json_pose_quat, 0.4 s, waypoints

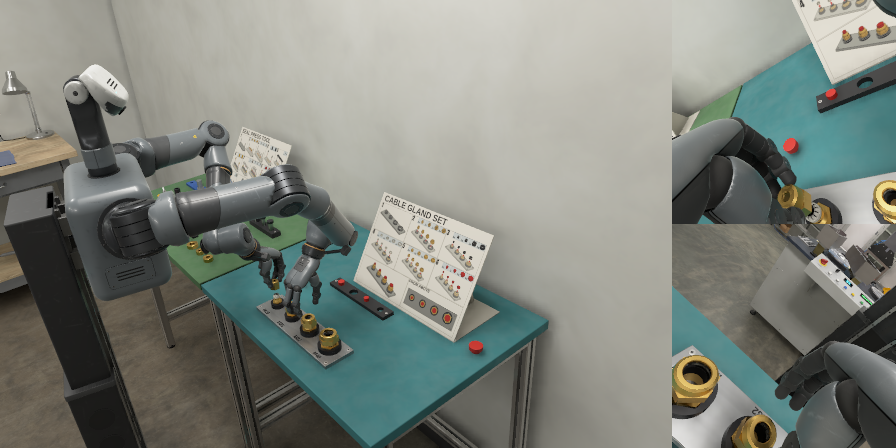R 445 -74 102, 1 1 -100, -95 -32 -1, 48, tips 16 14 124, 26 79 125, 6 79 125, -13 40 67. L 410 93 104, 0 0 -100, -81 -59 0, 19, tips 17 -29 123, 25 -66 125, 6 -64 125, -14 -43 56. Base. Camera 68 -1247 959, 34 82 -45, 90 -42 -9
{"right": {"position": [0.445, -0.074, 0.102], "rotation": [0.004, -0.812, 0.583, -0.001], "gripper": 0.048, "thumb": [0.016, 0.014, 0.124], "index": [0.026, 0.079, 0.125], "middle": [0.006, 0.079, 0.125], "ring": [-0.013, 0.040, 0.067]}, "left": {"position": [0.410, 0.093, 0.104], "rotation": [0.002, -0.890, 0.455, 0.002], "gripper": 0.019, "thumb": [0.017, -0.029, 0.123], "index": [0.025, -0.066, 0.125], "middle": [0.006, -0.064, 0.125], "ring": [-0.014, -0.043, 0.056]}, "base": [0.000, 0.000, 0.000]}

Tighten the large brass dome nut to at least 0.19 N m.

{"right": {"position": [0.445, -0.075, 0.069], "rotation": [0.002, -0.812, 0.583, 0.003], "gripper": 0.042, "thumb": [0.017, 0.017, 0.123], "index": [0.026, 0.076, 0.125], "middle": [0.006, 0.077, 0.125]}, "left": {"position": [0.409, 0.094, 0.080], "gripper": 0.004, "thumb": [0.018, -0.038, 0.121], "index": [0.025, -0.061, 0.123], "middle": [0.006, -0.058, 0.122]}}
